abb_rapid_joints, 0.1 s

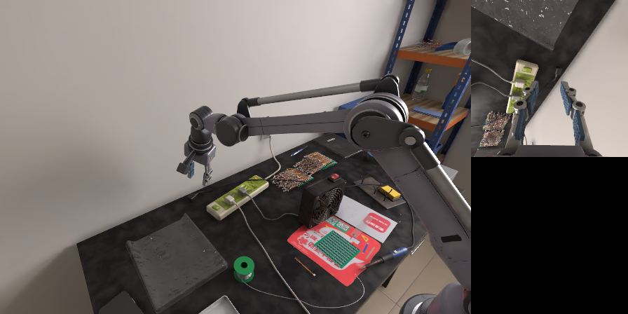R joints -15 47 110 -7 74 -103, 653 142 179, 30 -4 -95, 84 48 25, 42. Camera 72 427 658, 68 -50 -54, -60 -80 0
MoveAbsJ [-14.6,47.4,109.7,-7.0,73.6,-102.7], vmax, fine, tool0;
g_MoveTo 42.4;

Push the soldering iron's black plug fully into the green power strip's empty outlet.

MoveAbsJ [-11.6,58.4,109.0,-1.7,73.3,-101.6], vmax, fine, tool0;
